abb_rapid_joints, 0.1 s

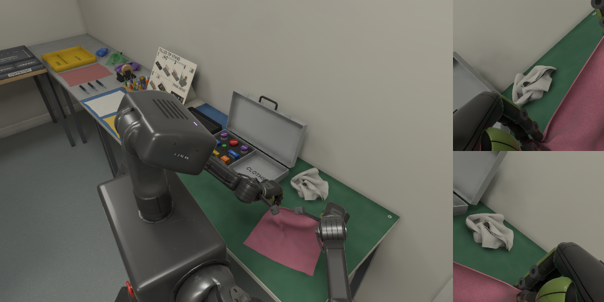R joints 43 24 -53 96 -149 53 -147, 556 -6 107, 17 28 -95, 87 41 27, 0, tips 17 45 124, 27 51 126, 5 38 120, -10 43 56, -22 42 51. L joints 57 43 -86 119 10 -88 89, 479 168 78, 20 11 -97, -96 -17 -22, 0, tips 17 -42 123, 26 -53 125, 7 -51 124, -10 -43 56, -22 -42 51. Torso joints 456. Base. Camera -51 -407 937, 39 68 -62, 86 -52 -2
T_ROB_R: MoveAbsJ [42.5,24.2,-52.8,96.4,-149.2,52.7,-146.9], vmax, fine, tool0;
T_ROB_R: g_MoveTo 0.0;
T_ROB_R: Set_thumb [17.4,45.2,123.9];
T_ROB_R: Set_index [26.7,50.7,125.8];
T_ROB_R: Set_middle [5.0,38.0,120.0];
T_ROB_R: Set_ring [-9.8,42.6,55.7];
T_ROB_R: Set_little [-21.8,41.8,50.9];
T_ROB_L: MoveAbsJ [57.3,42.9,-86.2,118.6,10.0,-87.6,88.6], vmax, fine, tool0;
T_ROB_L: g_MoveTo 0.0;
T_ROB_L: Set_thumb [17.3,-42.0,122.9];
T_ROB_L: Set_index [26.2,-52.6,125.1];
T_ROB_L: Set_middle [6.7,-51.0,124.3];
T_ROB_L: Set_ring [-9.7,-42.9,56.2];
T_ROB_L: Set_little [-21.8,-41.9,51.0];
Set_torso [455.6];
Set_base [0.0,0.0,0.0];

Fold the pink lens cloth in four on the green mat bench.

T_ROB_R: MoveAbsJ [40.1,27.1,-51.6,101.2,-150.0,51.4,-145.3], vmax, fine, tool0;
T_ROB_R: Set_thumb [19.2,74.1,107.8];
T_ROB_R: Set_index [17.9,32.9,117.6];
T_ROB_R: Set_middle [4.3,33.1,116.7];
T_ROB_R: Set_ring [-10.2,42.0,56.2];
T_ROB_R: Set_little [-21.2,40.9,51.8];
T_ROB_L: MoveAbsJ [56.4,42.2,-86.9,121.7,7.3,-91.5,89.8], vmax, fine, tool0;
T_ROB_L: Set_thumb [18.6,-67.7,109.9];
T_ROB_L: Set_index [19.9,-38.4,118.6];
T_ROB_L: Set_middle [4.8,-39.0,117.4];
T_ROB_L: Set_ring [-9.8,-43.1,56.1];
T_ROB_L: Set_little [-21.2,-41.1,51.6];
